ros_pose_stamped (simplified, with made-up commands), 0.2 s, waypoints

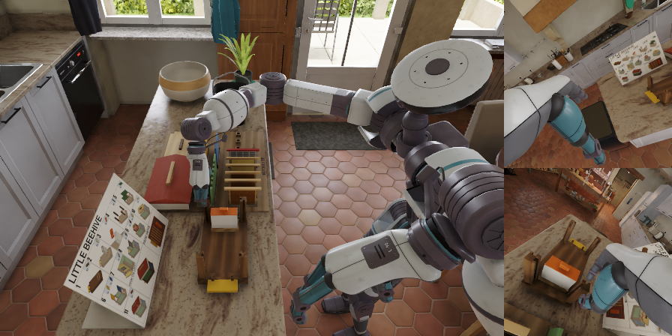R 756 -69 1116, -1 0 -100, 14 99 0, 21, tips 21 29 153, 23 87 154, 9 54 92. L 526 543 1493, 0 0 -100, -100 0 0, 119, tips 21 14 152, 30 -130 154, 6 -130 154. Base. Camera 712 767 1986, -12 -74 -66, -99 14 2
right_pose: {position: {x: 0.7556, y: -0.0687, z: 1.1156}, orientation: {x: -0.070, y: -0.998, z: -0.002, w: 0.005}}
right_gripper: {position: 0.0209}
right_thumb: {thumb_x: 0.0212, thumb_y: 0.0290, thumb_z: 0.1526}
right_index: {index_x: 0.0228, index_y: 0.0865, index_z: 0.1544}
right_middle: {middle_x: 0.0085, middle_y: 0.0540, middle_z: 0.0922}
left_pose: {position: {x: 0.5258, y: 0.5432, z: 1.4926}, orientation: {x: 0.707, y: -0.708, z: -0.001, w: 0.000}}
left_gripper: {position: 0.1190}
left_thumb: {thumb_x: 0.0214, thumb_y: 0.0137, thumb_z: 0.1519}
left_index: {index_x: 0.0299, index_y: -0.1296, index_z: 0.1536}
left_middle: {middle_x: 0.0058, middle_y: -0.1301, middle_z: 0.1545}
base: {forward: 0.0000, left: 0.0000, turn_left: 0.000}

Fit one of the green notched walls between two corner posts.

right_pose: {position: {x: 0.7550, y: -0.0679, z: 1.1406}, orientation: {x: -0.070, y: -0.998, z: -0.002, w: 0.006}}
right_gripper: {position: 0.0207}
right_thumb: {thumb_x: 0.0211, thumb_y: 0.0292, thumb_z: 0.1526}
right_index: {index_x: 0.0228, index_y: 0.0862, index_z: 0.1544}
right_middle: {middle_x: 0.0081, middle_y: 0.0540, middle_z: 0.0923}
left_pose: {position: {x: 0.5256, y: 0.5431, z: 1.4923}, orientation: {x: 0.706, y: -0.708, z: -0.001, w: 0.000}}
